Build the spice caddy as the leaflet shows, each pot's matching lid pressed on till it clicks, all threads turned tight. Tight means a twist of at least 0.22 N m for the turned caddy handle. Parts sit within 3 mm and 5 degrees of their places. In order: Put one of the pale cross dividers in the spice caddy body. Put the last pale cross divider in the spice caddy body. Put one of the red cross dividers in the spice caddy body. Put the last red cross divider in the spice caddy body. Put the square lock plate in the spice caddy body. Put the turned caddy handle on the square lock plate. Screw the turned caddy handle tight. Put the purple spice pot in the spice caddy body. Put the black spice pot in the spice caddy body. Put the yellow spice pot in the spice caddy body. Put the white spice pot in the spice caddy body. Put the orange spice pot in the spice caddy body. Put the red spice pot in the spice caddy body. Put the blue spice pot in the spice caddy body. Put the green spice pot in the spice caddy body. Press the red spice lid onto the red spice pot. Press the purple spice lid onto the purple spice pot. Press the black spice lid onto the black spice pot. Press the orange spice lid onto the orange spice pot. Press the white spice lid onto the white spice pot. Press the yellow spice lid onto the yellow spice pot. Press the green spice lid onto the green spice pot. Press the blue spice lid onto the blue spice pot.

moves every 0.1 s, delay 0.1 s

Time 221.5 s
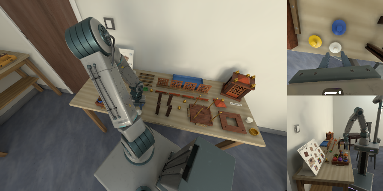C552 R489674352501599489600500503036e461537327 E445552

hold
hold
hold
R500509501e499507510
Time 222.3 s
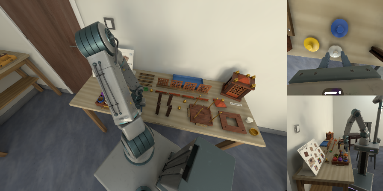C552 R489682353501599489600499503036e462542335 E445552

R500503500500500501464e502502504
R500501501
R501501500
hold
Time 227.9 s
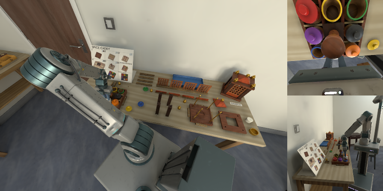C552 R428669373498599489597500478016e430551315 E445552

R500497500503501500500
R500494499505501500500
R500491498
R500490500
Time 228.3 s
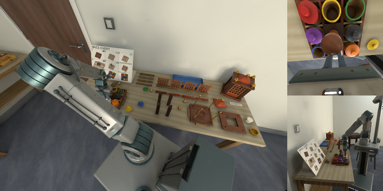C552 R428668373498600493597501477016e430550313 E445552

R500490501
R500490500
R500493499
hold
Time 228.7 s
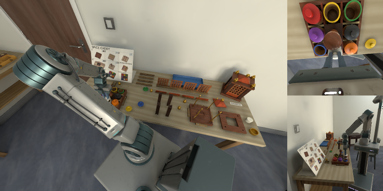C552 R428664373498600493597501477016e432547310 E445552

hold
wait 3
R499501500
hold
hold
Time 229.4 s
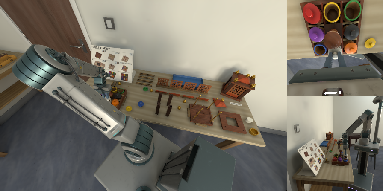C552 R428663373498600493597501477016e432547310 E445552

hold
R500506500501500500500
R500513501
R500515501
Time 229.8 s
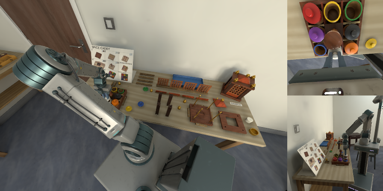C552 R428665373498600494597501477016e432548310 E445552

R501513501
R501509500501500499500
R500508500502500499500
R499508500504500499500
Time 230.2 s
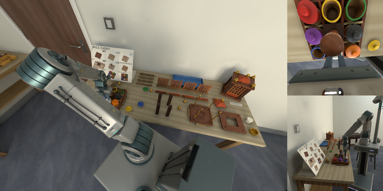C552 R428670373499600495597500477016e430550313 E445552

R500511500505500499500
R500515500
R500517499501500499500
R500516500
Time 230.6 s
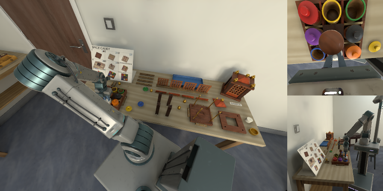C551 R428671374500600500597500477017e428551312 E445552

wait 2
R500515500
R499509499e494506500
R499503499e496502497
R500498499
